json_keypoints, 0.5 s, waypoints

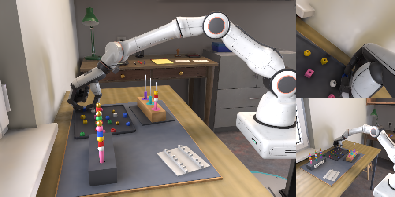R 881 -41 16, 9 2 -100, 97 21 9, 0, tips 24 50 154, 26 80 156, 9 62 100, -14 57 90, -30 56 81. Base. Camera 623 981 427, -2 -94 -33, -100 2 0
{"arm": {"points": [870.7, -43.6, 135.8, 871.3, -43.6, 15.4, 890.8, -39.3, 17.2], "thumb": [24.5, 50.2, 153.9], "index": [25.9, 80.3, 156.1], "middle": [9.2, 61.9, 100.3], "ring": [-14.1, 56.9, 89.9], "little": [-29.8, 55.9, 80.8]}, "base": [0.0, 0.0, 0.000]}

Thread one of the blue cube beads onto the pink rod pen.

{"arm": {"points": [840.3, -35.2, 179.1, 841.0, -35.1, 58.7, 860.4, -30.8, 60.4], "thumb": [25.5, 57.1, 152.0], "index": [26.6, 75.1, 153.8], "middle": [9.3, 62.0, 92.5], "ring": [-13.9, 58.2, 82.1], "little": [-29.8, 57.7, 74.4]}, "base": [-0.1, 0.0, 0.000]}
